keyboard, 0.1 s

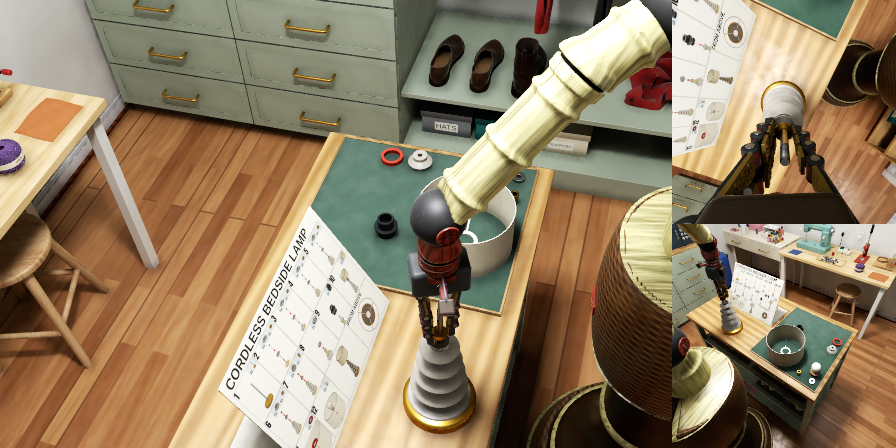R 71 1126 754, 1 100 0, 100 -1 9, 23. Base. Camera 1383, -7 75 66, 100 9 0

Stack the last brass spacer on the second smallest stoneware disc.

> f5 x5
